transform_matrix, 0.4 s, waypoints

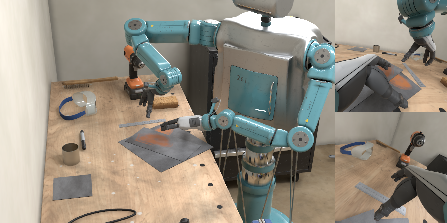R 310 -389 946, 26 -21 -94, -64 -77 0, 96, tips 15 -12 123, 21 106 124, 3 106 126. L 316 -231 922, -28 -77 -57, -87 45 -18, 96, tips 15 12 123, 21 -106 124, 4 -106 125. Camera 1736 732 1908, -72 -51 -47, -57 82 0
right matrix: 0.720 -0.643 0.262 0.310 -0.606 -0.766 -0.214 -0.389 0.338 -0.005 -0.941 0.946; gripper: 0.096; thumb: 0.015 -0.012 0.123; index: 0.021 0.106 0.124; middle: 0.003 0.106 0.126
left matrix: -0.400 -0.872 -0.282 0.316 -0.448 0.454 -0.770 -0.231 0.800 -0.181 -0.572 0.922; gripper: 0.096; thumb: 0.015 0.012 0.123; index: 0.021 -0.106 0.124; middle: 0.004 -0.106 0.125

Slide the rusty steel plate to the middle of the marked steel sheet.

right middle: 0.004 0.106 0.126
left matrix: -0.399 -0.872 -0.282 0.315 -0.448 0.454 -0.770 -0.241 0.800 -0.181 -0.572 0.905; thumb: 0.016 0.012 0.123
